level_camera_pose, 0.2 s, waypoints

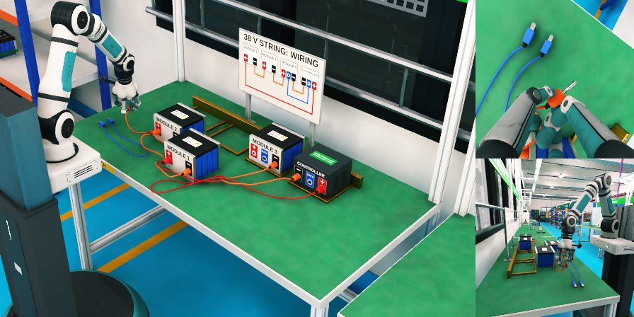R -452 1302 2388, -7 96 27, 96 -1 30, 19, tips 0 -11 149, -20 6 93, 9 18 146, -10 19 146, -26 -8 108. Base. Camera 1394, 0 54 84, 100 -1 0
R387825847493596527596499530019t500500500i500500500m500500500r500500500l500500500 B500500500

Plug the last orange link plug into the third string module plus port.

R393822837495596527599500516004t500524484m494483490r503488495
